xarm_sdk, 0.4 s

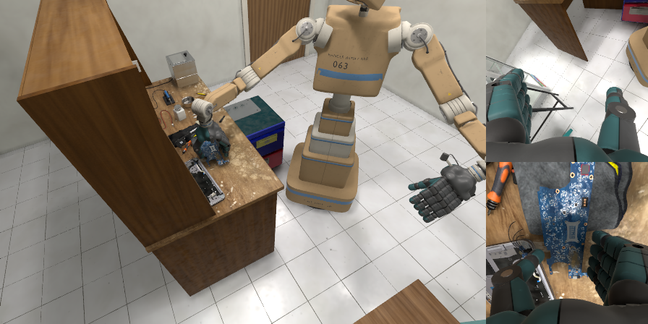R 568 -586 46, 0 1 -100, -63 78 0, 93, tips 0 -61 181, 43 58 184, 14 58 184, -14 58 184, -43 58 184. L 629 332 85, 25 -69 -68, -90 10 -43, 156, tips 0 97 180, 43 -93 183, 14 -93 183, -14 -93 183, -43 -93 183. Camera 1354 -89 953, -62 -26 -74, -32 95 -7
right.set_servo_cartesian([567.8, -586.0, 45.6, 179.8, 0.4, -141.0])
right.set_gripper_position(506)
right.move_thumb(0.0, -60.6, 180.7)
right.move_index(42.7, 58.3, 183.6)
right.move_middle(14.2, 58.3, 183.6)
right.move_ring(-14.2, 58.3, 183.6)
right.move_little(-42.7, 58.3, 183.6)
left.set_servo_cartesian([628.8, 331.5, 84.7, -147.5, -36.5, -117.0])
left.set_gripper_position(850)
left.move_thumb(0.0, 96.6, 180.2)
left.move_index(42.7, -93.4, 183.4)
left.move_middle(14.2, -93.4, 183.4)
left.move_ring(-14.2, -93.4, 183.4)
left.move_little(-42.7, -93.4, 183.4)

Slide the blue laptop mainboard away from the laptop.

right.set_servo_cartesian([568.2, -586.4, 29.5, 180.0, 0.4, -141.0])
right.set_gripper_position(511)
right.move_thumb(0.0, -61.2, 180.6)
right.move_index(42.7, 58.7, 183.6)
right.move_middle(14.2, 58.7, 183.6)
right.move_ring(-14.2, 58.7, 183.6)
right.move_little(-42.7, 58.7, 183.6)
left.set_servo_cartesian([628.9, 331.6, 84.5, -147.4, -36.5, -117.0])
